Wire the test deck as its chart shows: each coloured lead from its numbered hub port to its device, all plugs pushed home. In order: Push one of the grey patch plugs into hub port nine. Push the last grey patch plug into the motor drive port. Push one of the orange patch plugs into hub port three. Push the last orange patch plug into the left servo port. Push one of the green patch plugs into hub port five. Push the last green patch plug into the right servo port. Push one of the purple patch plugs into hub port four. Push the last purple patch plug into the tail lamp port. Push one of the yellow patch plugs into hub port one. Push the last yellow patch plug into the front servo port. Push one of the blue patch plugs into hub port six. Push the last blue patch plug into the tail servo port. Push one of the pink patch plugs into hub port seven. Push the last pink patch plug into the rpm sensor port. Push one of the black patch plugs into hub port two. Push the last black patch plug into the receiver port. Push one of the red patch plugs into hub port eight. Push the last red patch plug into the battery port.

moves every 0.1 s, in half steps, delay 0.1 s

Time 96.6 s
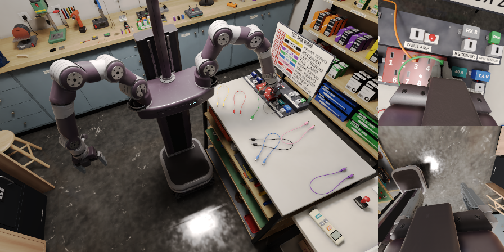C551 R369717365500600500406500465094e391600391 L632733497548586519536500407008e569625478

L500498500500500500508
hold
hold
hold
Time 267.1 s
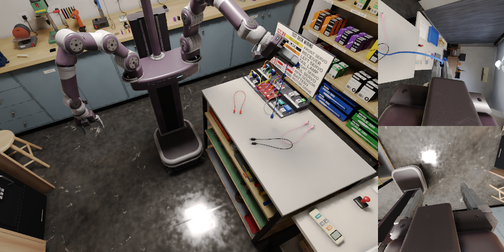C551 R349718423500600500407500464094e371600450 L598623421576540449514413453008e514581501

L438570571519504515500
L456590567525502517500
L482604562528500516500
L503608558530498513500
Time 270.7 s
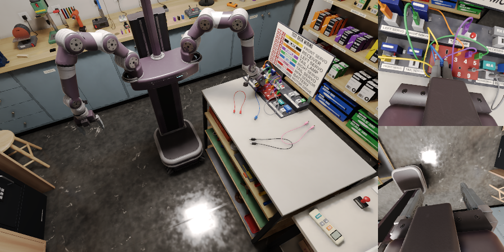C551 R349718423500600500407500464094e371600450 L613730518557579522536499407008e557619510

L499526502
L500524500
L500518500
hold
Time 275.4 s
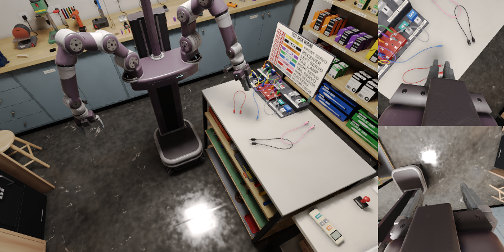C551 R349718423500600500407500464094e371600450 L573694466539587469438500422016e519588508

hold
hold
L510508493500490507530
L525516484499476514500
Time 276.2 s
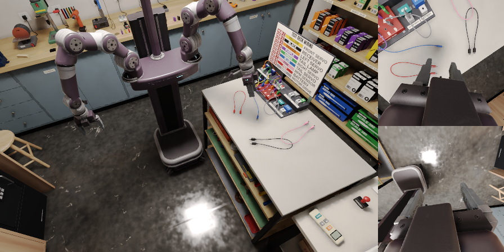C551 R349718423500600500407500464094e371600450 L581699461529593479468489406046e527593502

L529522482491440538500
L527522485491442538500
L525524487488442539500
L523528487485442539500
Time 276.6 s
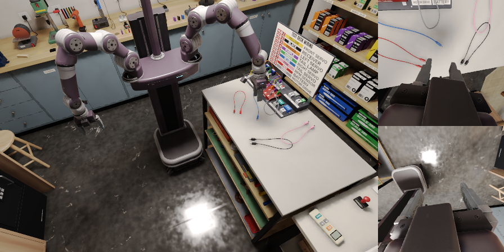C551 R349718423500600500407500464094e371600450 L587704457509598481517480404046e538601496

L517530491482442539500
L513532493481442538500
L512532494479444537500
L510536497475444536500
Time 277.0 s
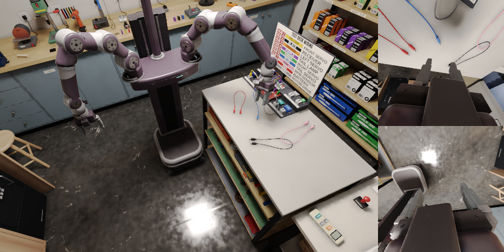C551 R349718423500600500407500464094e371600450 L591711454491594468562481424046e549611497

L507538498473444535500
L504542501473444532500
L502546501471444531500
L502550501471448528500
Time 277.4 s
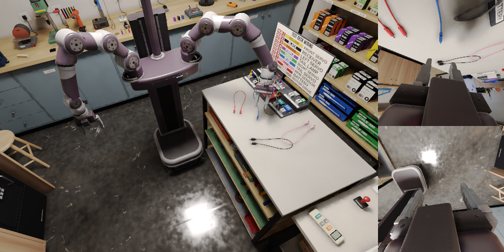C551 R349718423500600500407500464094e371600450 L592720453485582445591489460046e557621501

L500554503473454525500
L499556504479464517500
L496550505487480507500
L496538505
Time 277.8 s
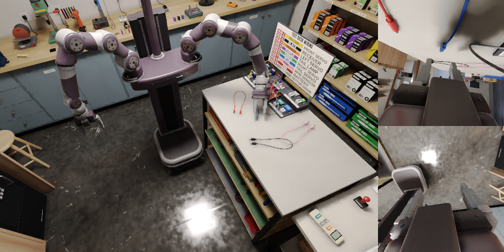C551 R350718423500600500407500464094e371600450 L593732453492569428599501490046e561633506

L498520503
L498506503501500498500
L498500503
hold
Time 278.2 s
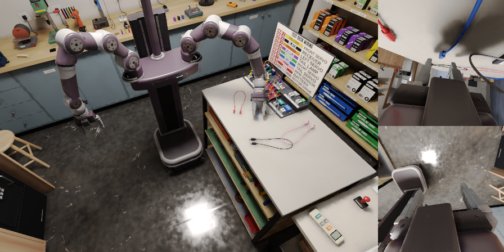C551 R350718423500600500407500464094e371600450 L593736453493568427600500491046e562638506

L499498502500500500481
L500502503
L502506501501500498500
L502508501
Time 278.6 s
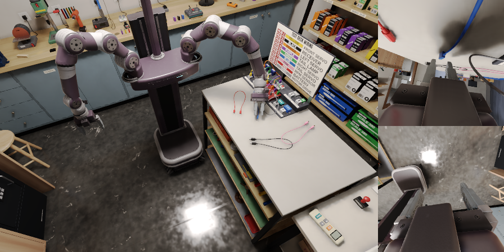C551 R349718423500600500407500464094e371600450 L593736453493568427600500491027e562638506

L499510502
L499510502
L499510502
L499510502
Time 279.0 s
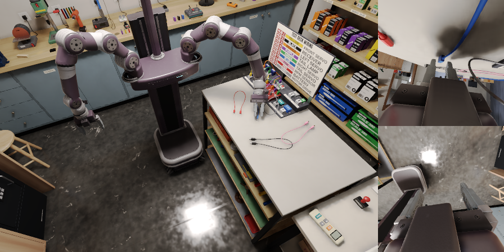C551 R349718423500600500407500464094e371600450 L593739453493568427600500491027e563640506

L499510502
L499510502
L499510502
L499508502
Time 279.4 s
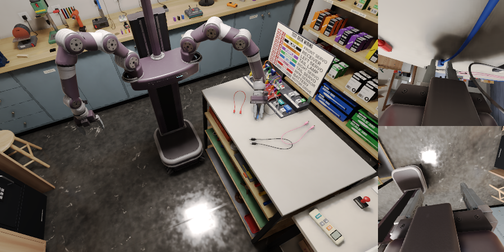C551 R349718423500600500407500464094e371600450 L593741453493568427600500491027e563643506

L499498502
hold
L502498501
hold
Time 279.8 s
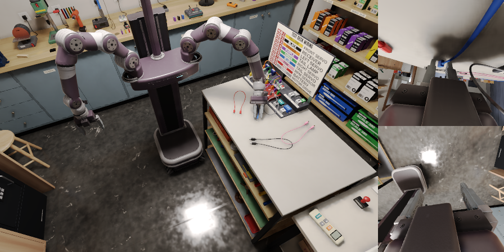C551 R349718423500600500407500464094e371600450 L593741453494568427600500491027e563643506

hold
hold
L499498502500500500473
hold
L500498503
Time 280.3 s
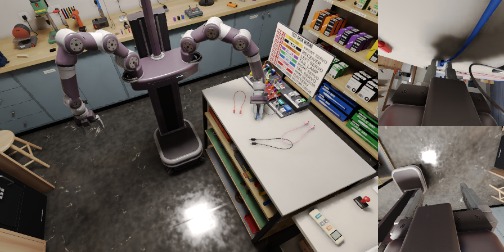C551 R349718423500600500407500464094e371600450 L593741453493568427600500491010e563643506

hold
hold
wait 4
L499482502
L499458502
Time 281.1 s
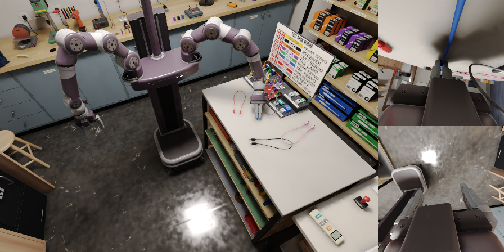C551 R349718423500600500407500464094e371600450 L593741453493568427600500491008e563643506

L499428502502504494500
L500400503504512485500
L501386506506518476500
L501384508506520469500
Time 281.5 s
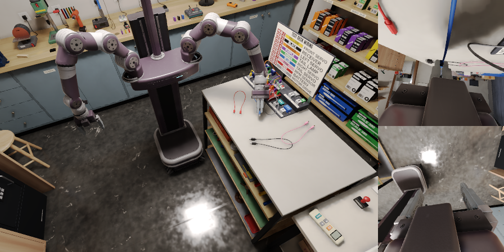C551 R350718423500600500407500464094e371600450 L593727454495570429599494488008e560630506

L503388520510520465500
L505392536512520461500
L509410560515518458500
L515426582519514456500
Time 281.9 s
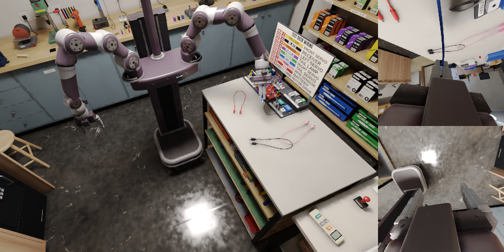C551 R349718423500600500407500464094e371600450 L594704458505575434592470473008e548608510

L517448599525510458500
L518466607531506460500
L519480610537502462500
L519490610542500465500
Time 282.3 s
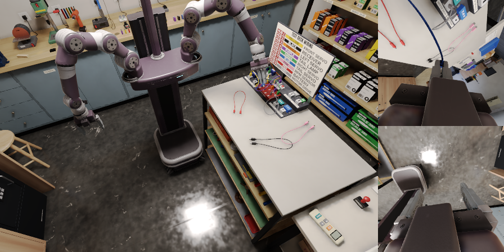C551 R349718423500600500407500464094e371600450 L597691478525580446576449460008e536596519

L519496610549502469500
L518502607552504475500
L517506602554506476500
L515510595551508479500
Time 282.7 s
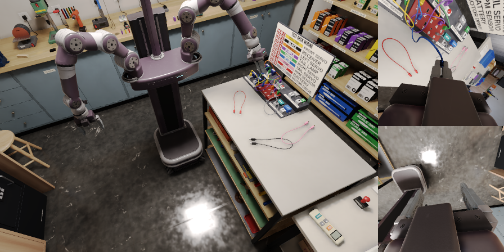C551 R349718423500600500407500464094e371600450 L599690498542586470565449444008e528590522

L516516593552512482500
L515526595552516485500
L513542591552518485500
L512560583551518486500
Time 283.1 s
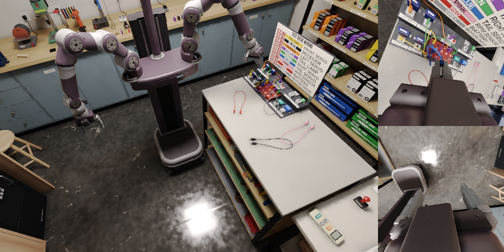C551 R349718423500600500407500464094e371600450 L603693521554584501552469420008e533588523

L507580563548518487500
L504598541541518489500
L501602518529512492500
L498596506514506495500
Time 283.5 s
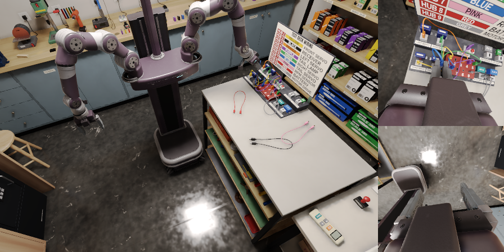C551 R349718424500600500407500464094e371600450 L605710534562576521538494408008e546602523

L497574500
L497552500
L497528500
L497512500
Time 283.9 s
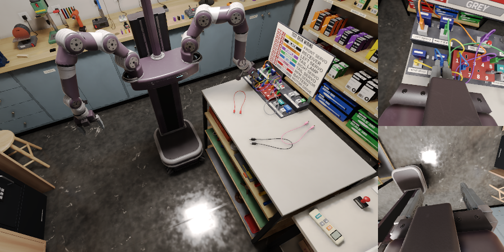C551 R350718423500600500407500464094e371600450 L605726535564573524536499407008e555617521

L499502502
hold
hold
L492498504
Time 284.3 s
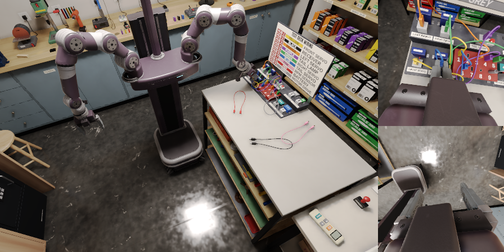C551 R349718423500600500407500464094e371600450 L604728535564573524536499407008e556618521

L481498508501500498500
L481504508
L489512504
L499516502
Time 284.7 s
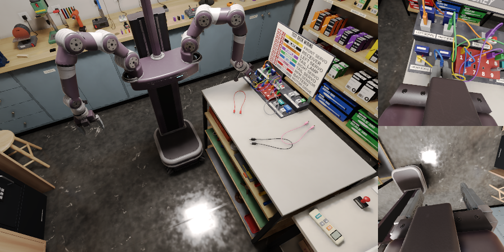C551 R349718423500600500407500464094e371600450 L601729536564573524536499407008e555618522

L504512501
L510506497
L516502495
L515500494
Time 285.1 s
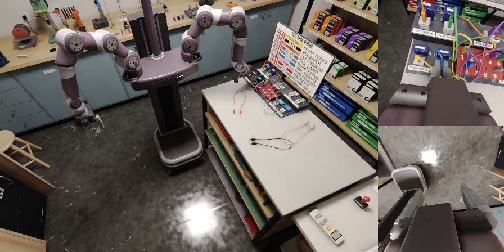C551 R349718423500600500407500464094e371600450 L603731535564573524536499407008e556621522

hold
hold
hold
hold
L499504502
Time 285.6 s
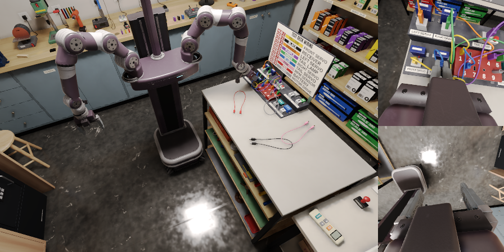C551 R349718423500600500407500464094e371600450 L604731535564573524536499407008e557621521

L500510500
L500514500
L499514502
L497514500
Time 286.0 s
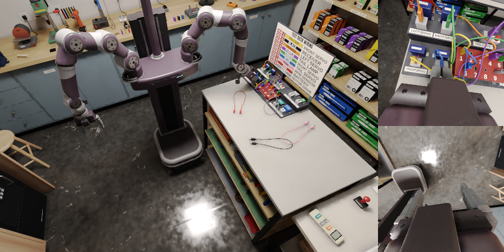C551 R349718423500600500407500464094e371600450 L605733535565572525536499407008e557623521

L497514500
L497514500
L497516500
L497518500
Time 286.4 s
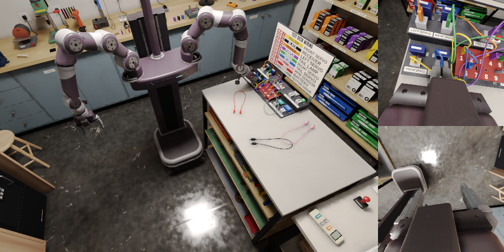C551 R349718423500600500407500464094e371600450 L605733535566571525536499407008e558624521

hold
L497514500
hold
L497516500
